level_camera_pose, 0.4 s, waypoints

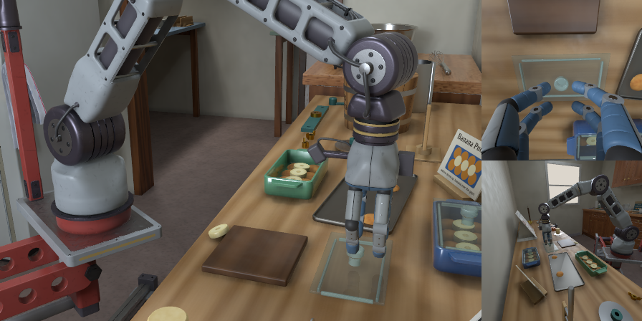R 180 368 685, 1 100 0, 32 0 95, 32, tips 18 -24 146, 18 24 146, -18 24 146, -18 -23 147. Base. Camera 422, 0 34 94, 100 1 0
R545592421501600500532500595032t500500500i500500500m500500500r500500500 B500500500

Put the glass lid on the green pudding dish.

R545598421501600500532500595036t500498500i500502500m500502500r500498500
